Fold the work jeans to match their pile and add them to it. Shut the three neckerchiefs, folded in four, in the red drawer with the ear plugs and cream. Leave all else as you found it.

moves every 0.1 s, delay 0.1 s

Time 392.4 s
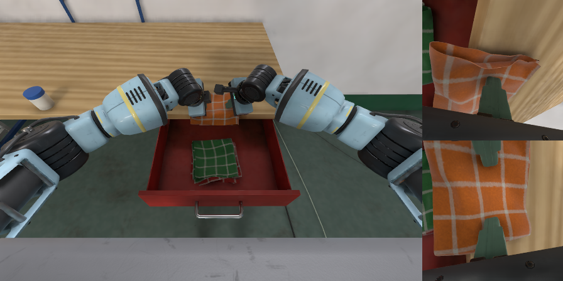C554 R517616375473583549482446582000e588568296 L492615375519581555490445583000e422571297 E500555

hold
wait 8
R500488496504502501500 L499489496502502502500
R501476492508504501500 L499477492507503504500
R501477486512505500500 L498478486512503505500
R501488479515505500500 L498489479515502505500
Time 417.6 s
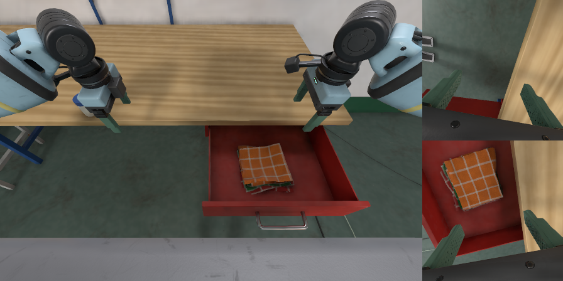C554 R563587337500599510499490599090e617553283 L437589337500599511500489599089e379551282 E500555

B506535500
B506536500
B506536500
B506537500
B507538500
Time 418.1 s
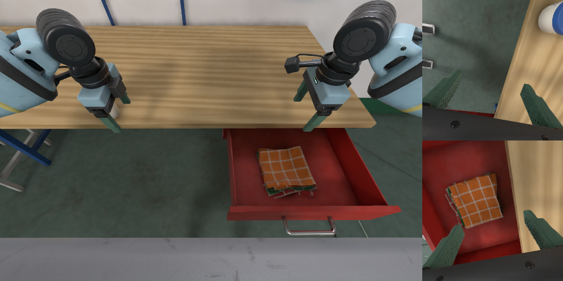C554 R563587337500599510499490599090e617552283 L437590337500599511500489599089e379550282 E500555

B507539500
B507540500
B506540500
B506540500
B507540500
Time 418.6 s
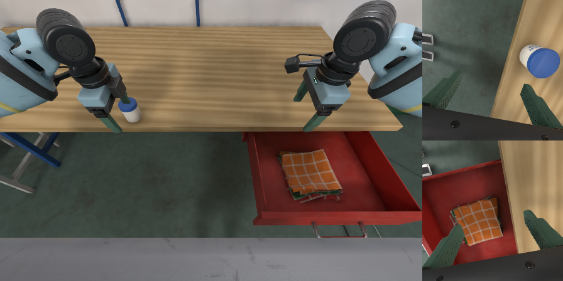C554 R563587337500599510499490599090e616552283 L437590337500599511500489599089e379550282 E500555

B507540500
B507540500
B507540500
B507541501
B507541501
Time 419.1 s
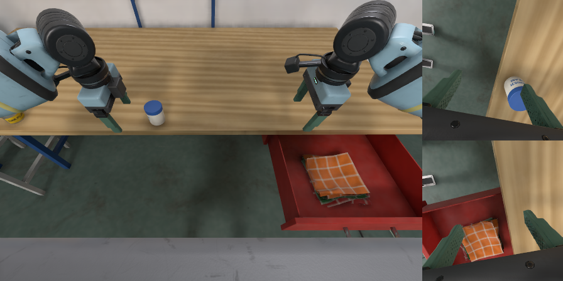C554 R563587337500599510499490599090e616553283 L437590337500599511500489599089e378551282 E500555

B507541500
B507540499
B507540500
B506539500
B506539500
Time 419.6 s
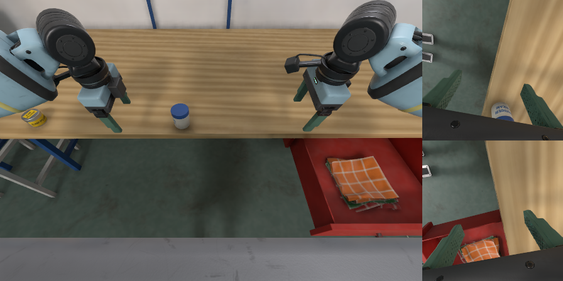C554 R563587337500599510499490599090e617552283 L437590337500599511500489599089e379550282 E500555

B507539500
B507539500
B506538500
B506537500
B506536500
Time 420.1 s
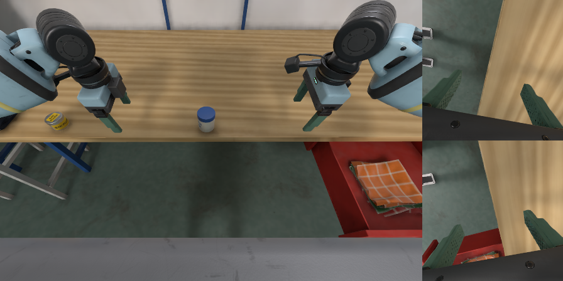C554 R563587337500599510499490599090e617552283 L437590337500599511500489599089e379550282 E500555

B506536500
B506535500
B506535500
B506533500
B505532500
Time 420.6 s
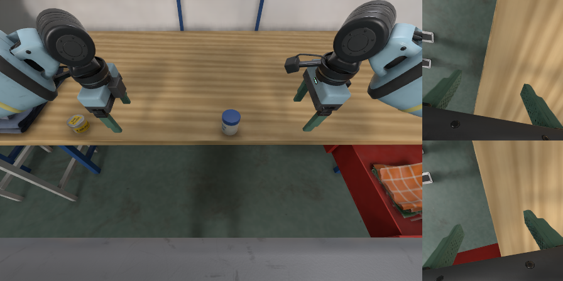C554 R563587337500599510499490599090e617552283 L437590337500599511500489599089e379550282 E500555

B505531500
B505530500
B505530500
B505528500
B505526500
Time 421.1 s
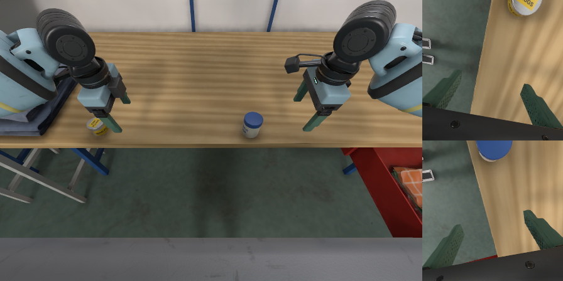C554 R563587337500599510499490599090e617552283 L437590337500599511500489599089e380550282 E500555

B504526500
B504525500
B504523500
B504521501
B503520500
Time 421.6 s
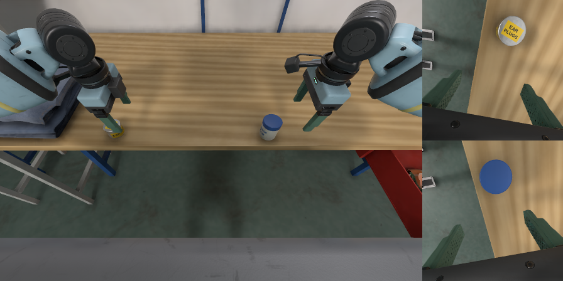C554 R563587337500599510499490599090e618553283 L437590337500599511500489599089e380551282 E500555

B503519500
B503518500
B503516500
B503514500
B502513500
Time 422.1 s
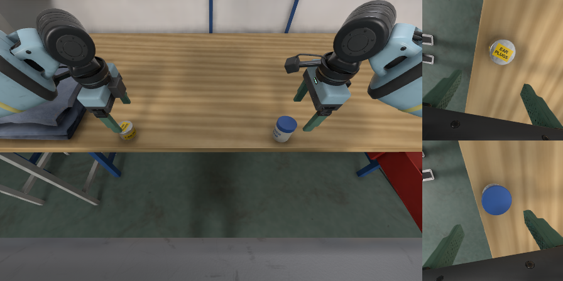C554 R563587337500599510499490599090e618552283 L437590337500599511500489599089e380550282 E500555

B502511500
B502510500
B501508500
B501506500
B501505500
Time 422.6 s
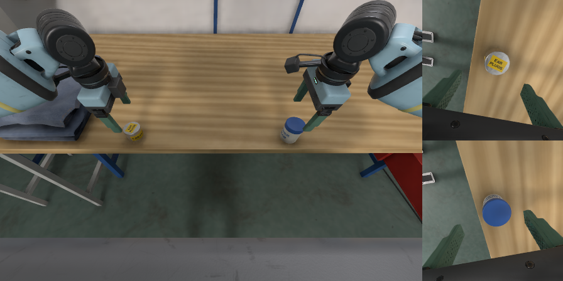C554 R563587337500599510499490599090e619552282 L437590337500599511500489599089e381550282 E500555

B500504500
hold
hold
hold
hold
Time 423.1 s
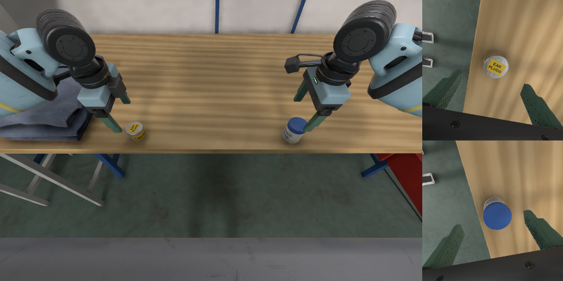C554 R563587337500599510499490599090e619553283 L437590337500599511500489599089e381551282 E500555

hold
hold
hold
R501501501 L500501501
R503505503498500500500 L500507504498500500500
R506511506497500500500 L501514507496500500500
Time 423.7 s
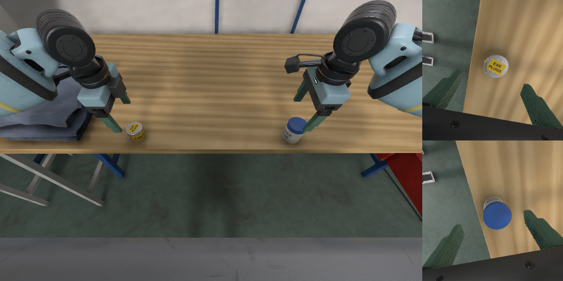C554 R563587337500599510499490599090e619553283 L437590338500599511500489599089e381551282 E500555

R507517507496500500500 L502520508495500500500
R507522506495500500500 L501524507495500500500
R505524504496500500500 L501525505496500500500
R502526503497500500500 L500525503497500500500
R501526501 L501524501
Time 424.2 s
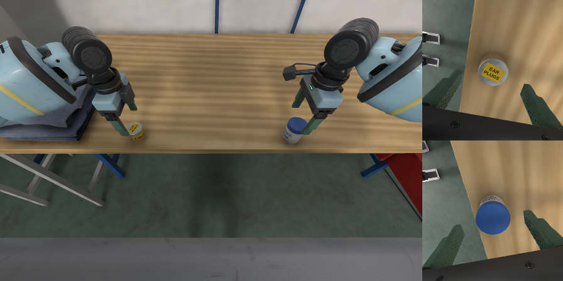C554 R567598340500600502499498600090e617557283 L437602341500600502500498600089e386556285 E500555

R500526501499500500500 L500523500
R500524501 L500521500
R500522500 L500517501499500500500
R500516500 L501513500
R500512500499500500500 L501509500
